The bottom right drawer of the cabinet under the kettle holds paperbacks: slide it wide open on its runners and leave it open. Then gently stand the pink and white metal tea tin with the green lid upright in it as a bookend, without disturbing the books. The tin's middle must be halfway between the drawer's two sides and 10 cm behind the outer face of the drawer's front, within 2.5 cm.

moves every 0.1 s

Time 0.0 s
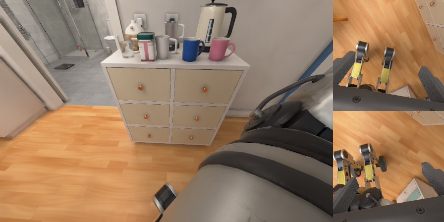C543 R527497321500600500575500567110e582477290 L449501307500600500575500567110e447473240

hold
R500502500 L500502500
R500508500e500508500 L500508500e500508500
R500516500e500517500 L500516500e500517501
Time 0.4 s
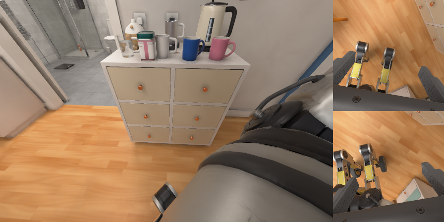C543 R527499321500600500575500567110e583477290 L449502307500600500574500567110e447473240

R500522500e500522500 L500523500e500521499
R500526500e502524501 L500526500e499519497
R500524500e502522501 L500523500e499519498
R500520500e500520500 L500520500e499520500
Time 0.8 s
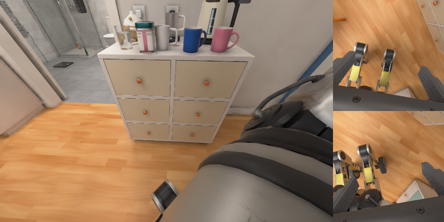C543 R529501320500600500573500568110e586478291 L452504305500600500573500568110e450474237

R500520500e500520499 L500520500e500520500
R500521500e500520500 L500521500e500520500
R500519500e500520500 L500520500e500520500
R500519500e499520500 L500519500e500520500
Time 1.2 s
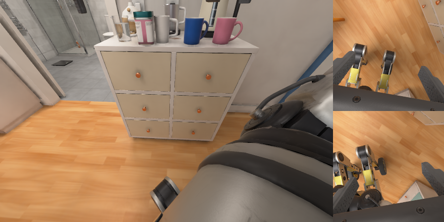C542 R528500322500600500574500567110e585477292 L451503307500600500574500567110e449473240

R500517500e499519499 L500517500e501521501
R500512500e497516498 L500512500e502522504
R500505500 L500505500
hold
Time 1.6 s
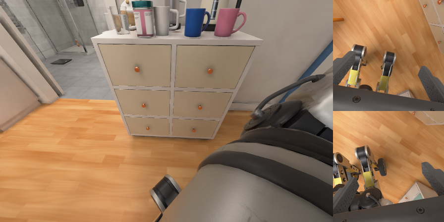C543 R528497320500600500574500567110e584477290 L451501305500600500574500567110e449474239

L500500500
hold
hold
R500514504500501501500e508512512
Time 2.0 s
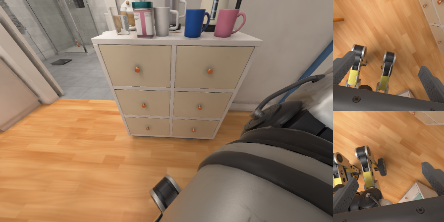C543 R528498320500600500574500567110e584477290 L451501305500600500574500567110e449474238

R501529509501503502496e515522519
R502542514501505503500e518527517
R502549515502506503500
R503553517502506503500
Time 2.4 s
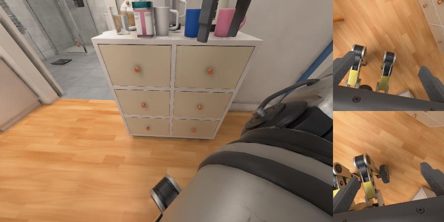C543 R529517326496600502579502561106e591488297 L451501305500600500574500567110e449474239

R503553517502506503494
R503553517502506504500e515539515
R503553517502506504496e514539511
R503552517502506503500e512532505
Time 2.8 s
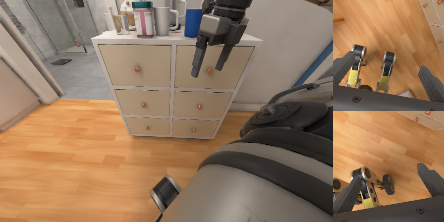C543 R530540333491599505584505554096e599505304 L451501305500600500574500567110e449474239

R503552516501506503495e510519496
R504553516501507503500e509507489
R505553516502507503493
R506553516501507503500
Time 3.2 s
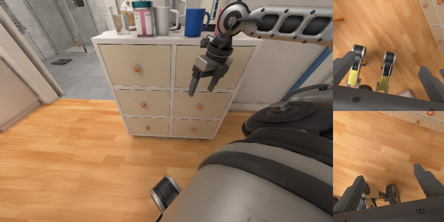C543 R531563340486599509589508546084e602510301 L451501305500600500574500567110e449474239

R507552516501507504488
R508553516501507504500
R509552515501507505494
R511552514501507506500
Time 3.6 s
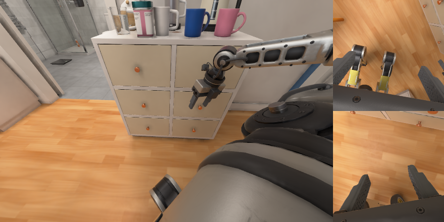C543 R535586347480597511592515536066e602511302 L451501305500600500574500567110e449474239

R512552514502508506500
R512552515502508506500
R511552514502507507500
R512552514502507507500
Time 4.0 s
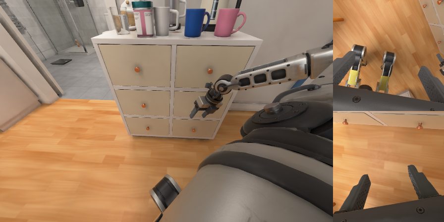C543 R540609353472595516594523526066e601515306 L451501305500600500574500567110e449474239

R512551514503508506500
R512551515503509505500
R512551515503509505500
R513552515504509505500
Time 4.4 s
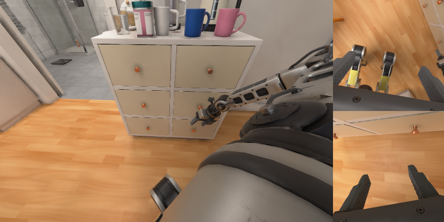C543 R545632360467591524594530515066e597525314 L451501305500600500574500567110e449474239

R514551515504509505500
R514551515504509505500
R514551515504510505500
R514551515504510504500
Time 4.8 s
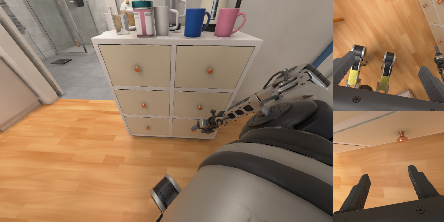C543 R551655366464587534593537504066e591540321 L451501305500600500574500567110e449474239

R514548516505510504500
R512539513504509503500
R509528510503507502500
R505515507
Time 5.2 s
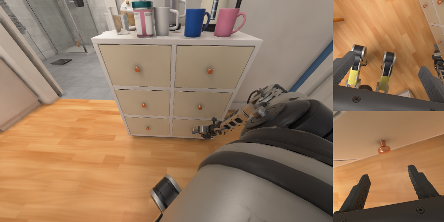C543 R555670370465584542591541496066e584556322 L451501305500600500574500567110e449474239

hold
hold
hold
R498504512500500500497
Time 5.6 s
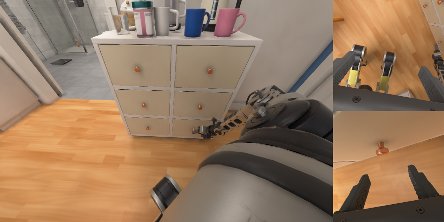C543 R555671371465584542591540496066e584557322 L451501305500600500574500567110e449474239

R495509524500500500494
R492512527
R493514525
R493515519
